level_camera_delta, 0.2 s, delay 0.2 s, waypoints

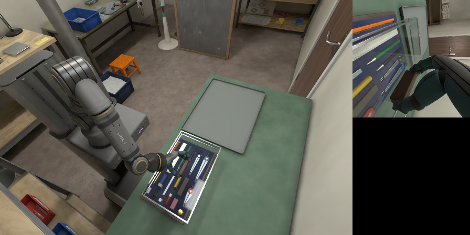R -50 700 283, 50 82 -29, 50 0 87, 66, tips 12 3 104, 18 82 106, 4 81 105. Base. Camera 799, -8 79 61, 99 11 0

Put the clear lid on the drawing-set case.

R480520512500500501486t498514499i500495501m500492500
